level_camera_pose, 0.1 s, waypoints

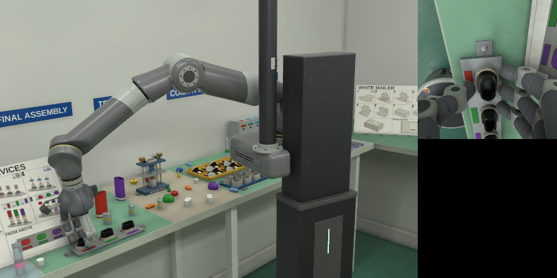R -388 596 1211, 5 99 15, -60 -9 80, 31, tips 0 -28 176, 30 26 178, 0 26 178, -30 26 178. Base. Camera 1434, -1 24 97, 100 3 0
R403649553505599515440491580031t500500500i500500500m500500500r500500500 B500500500

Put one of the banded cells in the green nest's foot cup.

R403646553505599515440491579032 B500500501
